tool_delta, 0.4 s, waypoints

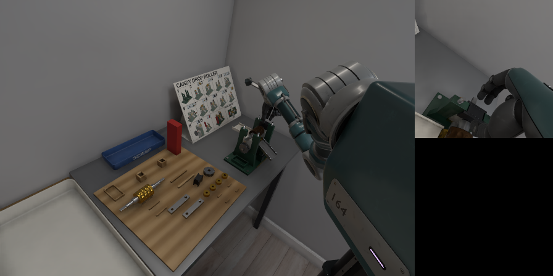R 322 516 862, 0 100 1, 67 0 75, 34, tips 15 22 124, 23 71 125, 6 71 125, -10 40 66, -21 39 60. Base. Camera 703, 6 60 80, 99 -11 0

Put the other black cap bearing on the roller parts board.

R501499508500500500492t500504500i500496500m500496500r500500500l500500500 B500500500
